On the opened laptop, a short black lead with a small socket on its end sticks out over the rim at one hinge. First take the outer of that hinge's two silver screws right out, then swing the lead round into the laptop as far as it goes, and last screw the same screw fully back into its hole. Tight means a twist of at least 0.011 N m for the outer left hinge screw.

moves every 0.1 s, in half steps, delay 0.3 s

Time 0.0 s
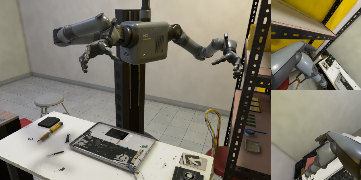C522 R468546438540541418409503458096t517487622i529606624m506607625r482607621e402539540 L613570500423538449441487580096t517513622i529394624m506393625r482393621e624580630

hold
Rm500498500
Rm500481499r501490501
Rm500456486r504458495
Ri500499500m500446464r505437468
Rm500460458r503451449
Rm500483471r501479456
Rr500497478
Rm500499494r500500492
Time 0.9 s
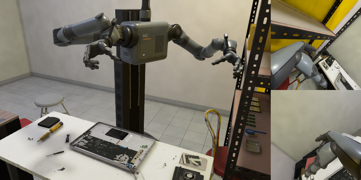C522 R468546438540541418409503458075t517487622i529605624m506553599r487549601e402539540 L613570500423538449441487580096t517513622i529394624m506393625r482393621e624580630

Ri500499501m500500495
R501502502t500506502i499489502
R503506503t500511502i498484502e503512497
R503506503t500512501i499487500e501512497
Rt500512500i499491499e500506500
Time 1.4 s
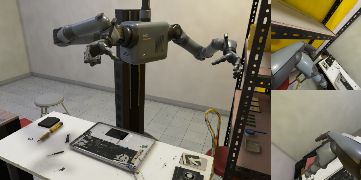C522 R468546438540541418409503458070t517487622i529604624m506544576r487540567e402539540 L613570500423538449441487580096t517513622i529394624m506393625r482393621e624580630

Rt500510500i499490500
Rt500511500i499488500
Rt500512500i499488500
Rt500510500i500495500
Rt500509500i500495500
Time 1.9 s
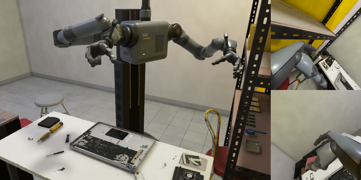C522 R468547439540541418409503458041t517506624i527582625m506544575r487540567e402541540 L613570500423538449441487580096t517513622i529394624m506393625r482393621e624580630

Rt500496500i500498500
Rt501507499i499486497m500500498r500500499
Rt500502500i500499500m500499500r500500501
R503502501t499505500m500500501r500500501
R507504502502498499500t499501500m500500501
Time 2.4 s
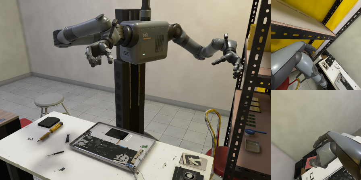C522 R468547439540541418409503458026t517515624i526572625m506544575r487540567e402541540 L613570500423538449441487580096t517513622i529394624m506393625r482393621e624580630

R511508502505494496500
R514512504507492495500
R519516506509490495500
R527518510510486492500
R532520512511484490500
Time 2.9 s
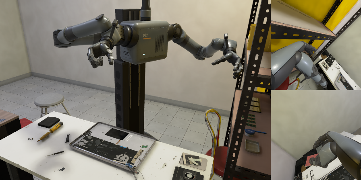C522 R470548439543542420411506455020t517521624i526571625m506544575r487540567e402541540 L613570500423538449441487580096t517513622i529394624m506393625r482393621e624580630

R537522514514482486500
R540522518516478484500
R546520522515476482500
R552514526515476478500e498504507
R555508529517474475500e498502507
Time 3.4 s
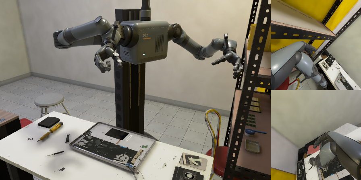C522 R480554443558546432419519444020t517521624i526571625m506544575r487540567e402543540 L613570500423538449441487580096t517513622i529394624m506393625r482393621e624580630

R558502531515472471500e499510509
R558492532513472466500e500514511
R556480533512474462500e500514511
R552468533511476458500e501514510
R549456529511476454500e500514511
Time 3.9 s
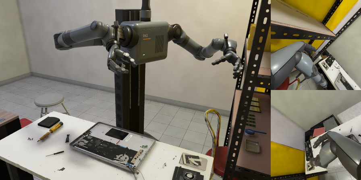C522 R495556451581537455442545432020t517521624i526571625m506544575r487540567e402545542 L613570500423538449441487580096t517513622i529394624m506393625r482393621e624580630

R540442524509480448500e501518510
R526430514506486445500e500518513
R510422505506490440500e501518515
R493414492505496437500e504520511
R473412478506504434500e504522511
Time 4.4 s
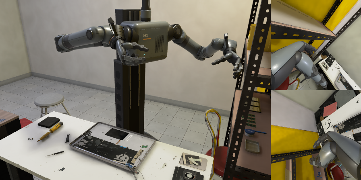C522 R509542459597500475482568429020t517521624i526571625m506544575r487540567e402548544 L613570500423538449441487580096t517513622i529394624m506393625r482393621e624580630

R453418464508512433500e504524511
R429426449508520433500e506524511
R408440437513526434500e506524511
R401462431517530439500e505522507
R436484438517526452500
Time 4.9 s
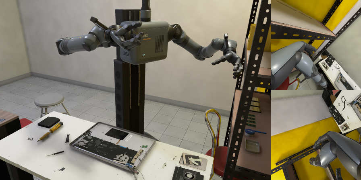C522 R501518453580447471522570432020t517521624i526571625m506544575r487540567e403553547 L613570500423538449441487580096t517513622i529394624m506393625r482393621e624580630

R512500457517510471500e507502447
R585508476516496490500e507486417
R608520483518496502500e510474407
R562512472520514502500e512472421
R488486455521538493500e513474440
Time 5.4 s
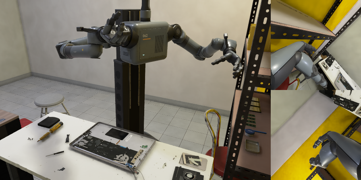C522 R489511438546427450539567437020t517521624i526571625m506544575r487540567e404557544 L612570500423538449441487580096t517513622i529394624m506393625r482393621e624580630

R436470452517552483500e512478456
R416466462516556479500e511480464
R414468473516556479500e513482464
R412470486515558478500e513480464
R413474501515558478500e511480466
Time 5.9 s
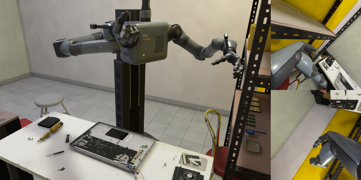C522 R490509427524434428528575440020t517521624i526571625m506544575r487540567e407551525 L613570500423538449441487580096t517513622i529394624m506393625r482393621e624580630

R414478516513556478500
R416488528517556481500
R422540526537552491500e510486480
R440644515576536511500e504516494
R463732515612512528500e499536509
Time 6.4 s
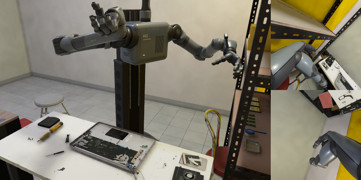C522 R465504426471447420512580442020t517521624i526571625m506544575r487540567e410546517 L613570500423538449441487580096t517513622i529394624m506393625r482393621e624581630

R475764537624492526500e497552522
R470732553605490497500e493566541
R454658544561508462500e493572558
R439600526525528440500e500576566
R435578521511540437500e507574568
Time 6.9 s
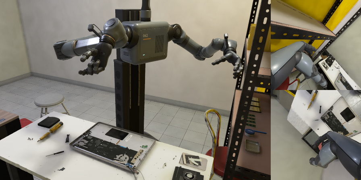C522 R452556434461516409490597521020t517521624i526571625m506544575r487540567e410552518 L613570500423538449441487580096t517513622i529394624m506393625r482393621e624580630

R438574522508542440500e511566568
R442570527505544443500e515558571
R444566533504544446500e520554569
R446562538505542447500e523548570
R448560540504542452500e526542567
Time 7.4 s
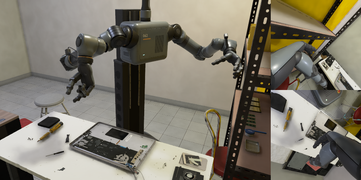C522 R436585442459556428549580535020t517521624i526571625m506544575r487540567e411572535 L613570500423538449441487580096t517513622i529394624m506393625r482393621e624580630

R453556540504542456500e529538564
R456554543502542459500e532532561
R458548544501540461500e534528560
R461544546500538464500e534524554
R463542545501536466500e533520550
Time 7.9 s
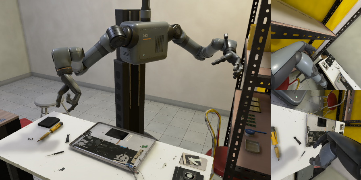C522 R422602454465577447589545508020t517521624i526571625m506544575r487540567e417585554 L613570500423538449441487580096t517513622i529394624m506393625r482393621e624580630

R465538544502534470500e531516546
R470534542501532472500e532514542
R474530541500530477500e530512538
R475526538499526479500e528508532
R479524535500524481500
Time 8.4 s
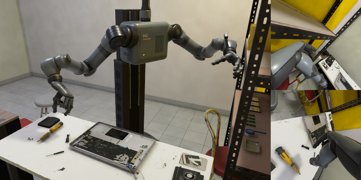C522 R412615467476587458596514474020t517521624i526571625m506544575r487540567e427591569 L613570500423538449441487580096t517513622i529394624m506393625r482393621e624580630

R481520530500522483500
R484518527501518485500
R487514524500514489500
R491510518499512492500
R494508513500510494500
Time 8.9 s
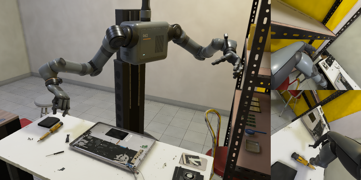C522 R407621476484591462588496452020t517521624i526571625m506544575r487540567e435594578 L613570500423538449441487580096t517513622i529394624m506393625r482393621e624580630

R496504508
hold
R501500502500500500500
R500500500
hold
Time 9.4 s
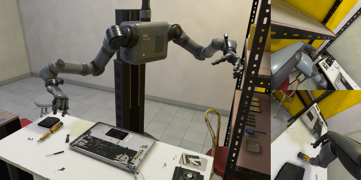C522 R405624480486592464583491445020t517521624i526571625m506544575r487540567e438594581 L613570500423538449441487580096t517513622i529394624m506393625r482393621e624580630

R500500500
R500504500
R500506500
R499512498
R499518498
R499522496
R497526497
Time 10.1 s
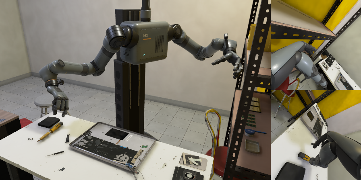C522 R405624480486592464583491445020t517521624i526571625m506544575r487540567e438594581 L613570500423538449441487580096t517513622i529394624m506393625r482393621e624580630

R497530497
R499530496
R499526496
R499522496
R499516496
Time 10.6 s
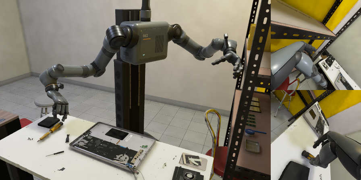C522 R404631480486592464583491445020t517521624i526571625m506544575r487540567e439596580 L613570500423538449441487580096t517513622i529394624m506393625r482393621e624580630

R499510498
R500506500
hold
hold
hold
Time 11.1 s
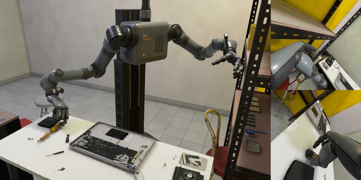C522 R404637479486592464583491445020t517521624i526571625m506544575r487540567e440597578 L613570500423538449441487580096t517513622i529394624m506393625r482393621e624580630

R498502501
R498508501
R500510500
R500512500
R500512500
R500510500
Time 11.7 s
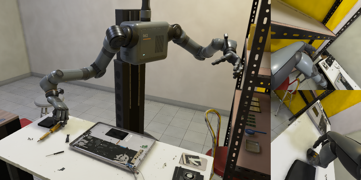C522 R404638479486592464583491445020t517521624i526571625m506544575r487540567e440597578 L613570500423538449441487580096t517513622i529394624m506393625r482393621e624580630

R500500500t501500500
hold
R499500498
hold
hold
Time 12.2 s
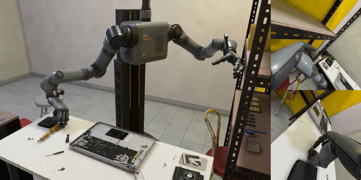C522 R404639479486592464583491445020t516521623i526571625m506544575r487540567e440597578 L613570500423538449441487580096t517513622i529394624m506393625r482393621e624580630

hold
Rt500505500i499495500
R499500498
Ri499494500
Rt500504500i499494500
Rt500504500i499494500
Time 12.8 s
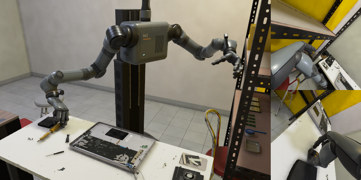C522 R404639479486592464583491445017t516523623i525569625m506544575r487540567e440597578 L613570500423538449441487580096t517513622i529394624m506393625r482393621e624580630

Ri499494499
Rt500499500
Rt501503499i500495498m500500499r500500499
Rt501507498i499493498m500500497r500500497
Rt501505499i500497499
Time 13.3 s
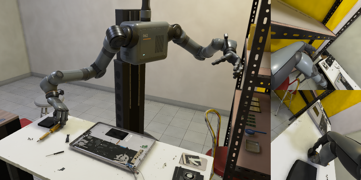C522 R404639479486592464583491445009t516527624i525562625m506544575r487540567e440597578 L613570500423538449441487580096t517513622i529394624m506393625r482393621e624580630

Rm500500497r500500497
Rm500500497r500500497
Rm500500497
hold
R500502500
Rr500501499
hold
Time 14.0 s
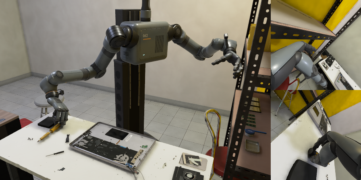C522 R404639479486592464583491445009t516527623i525561625m506544569r487540562e440597578 L613570500423538449441487580096t517513622i529394624m506393625r482393621e624580630

Rm500500499
Rt501505499i500496499
Rt501506499i500495499m500500499r500500499
Rt501507499i500494499m500501498r500501498
Rt501508498i499493498m500500497r500501498
Ri499492497m500500497r500501498
R499496498t501509498m500500498r500501498
R502484499500502500500t502508498m500501498
R507464495502504499500t502507499i500493498r500500498
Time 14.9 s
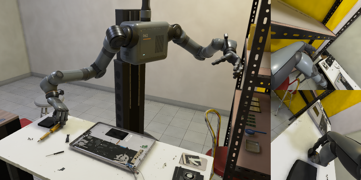C522 R404639479486592464583491445008t516528623i525561625m506544566r487542559e440597578 L613570500423538449441487580096t517513622i529394624m506393625r482393621e624580630

R516448492504508499500t502504499i500496499m500501500r500499500
R529434486505514496500t502503499i500497499m500499502r500499501
R543428478507520495500t501504499m500499503r500499503
R558428471510526492500t501505499i500495499
R566436466512528492500t501506499i500494498r500500501
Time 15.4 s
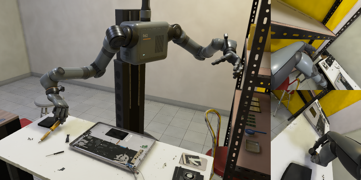C522 R405632478485593466581491442009t516528623i525561625m506545564r486543557e440596579 L613570500423538449441487580096t517513622i529394624m506393625r482393621e624580630

R572444464511530490500t501507499i500493498m500500499r500501499e506518470
R576452462511534490500t501508499i500492498m500501498r500501498
R577456460511534488500t501509498
R577458460510532486500i499492497m500500498r500500498
R579464459510532486500m500500499
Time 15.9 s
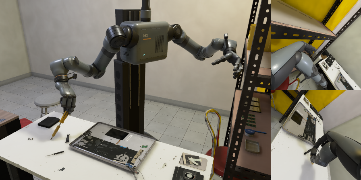C522 R421614470485597479565493424008t517528623i525561625m506544566r487542559e440598575 L613570500423538449441487580096t517513622i529394624m506393625r482393621e624580630

R581470459511532483500
R583474460510530481500
R585478459509530482500
R585480457508530480500
R585482457510530480500
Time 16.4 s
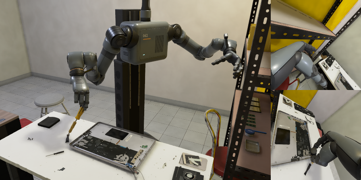C522 R441605461491599492540496408008t516528623i525561625m506545564r486542557e441603560 L613570500423538449441487580096t517513622i529394624m506393625r482393621e624580630

R585484459509530478500
R583486460507528476500
R580490461506526475500
R578494464503526473500
R578496464503524473500
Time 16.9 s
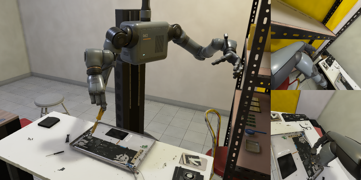C522 R467599448510599502509502400008t516528623i525561625m506545564r486542556e448607540 L613570500423538449441487580096t517513622i529394624m506393625r482393621e624580630

R578496464503524471500
R575498465503522471500
R573500466501522472500e541502485
R567500468500520470500e525502493
R562502472499518466500e509502501
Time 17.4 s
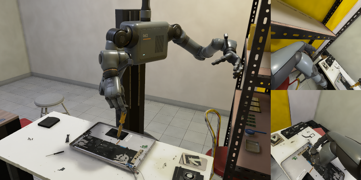C522 R490597438535594501485507401008t516528623i525561625m506545564r486542556e463610528 L613570500423538449441487580096t517513622i529394624m506393625r482393621e624580630

R555502476497514467500e492500507
R548504479496512465500e489502512
R540504482494510466500e497504516
R535504485496508470500e495504517
R528504490496506478500t503507498i500493498e491502512
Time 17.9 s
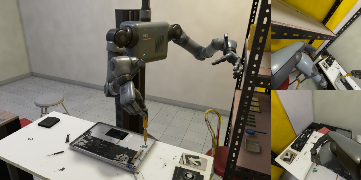C522 R509597429559580493471514405008t516528623i525561625m506545564r486542556e469610526 L613570500423538449441487580096t517513622i529394624m506393625r482393621e624580630

R516502492497506486500t503504499i500496499r500500501e490500508
R509500495499504492500t503503499i500497499m500500502r500500502e492500503
R504500499t502503499m500499503r500499503
R500500500499500498500t501504499m500499503
Rr500499502
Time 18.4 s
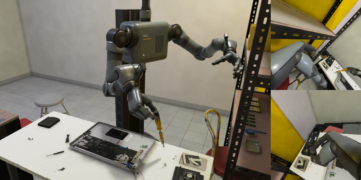C522 R519598424576564486467518407008t517528623i525561625m506545564r486542557e467611529 L613570500423538449441487580096t517513622i529394624m506393625r482393621e624580630

hold
R498502501501500502500
R499504503502500506500
R499508503502500512500
R496512501502500518500
